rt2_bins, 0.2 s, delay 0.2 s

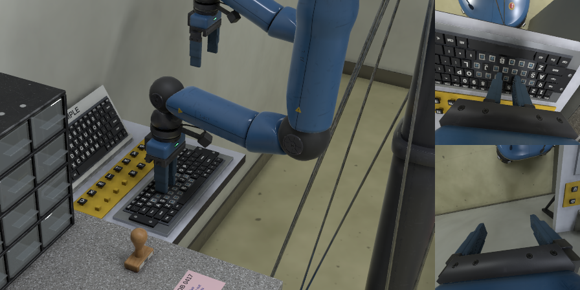R 510 -260 147, 0 0 -100, 0 100 0, 94. L 396 169 28, 0 0 -100, 0 100 0, 25. Base. Camera -233 1360 952, 33 -79 -52, -91 -42 5

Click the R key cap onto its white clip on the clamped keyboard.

0 128 128 128 128 128 128 0 130 127 133 128 128 128 188 128 128 128
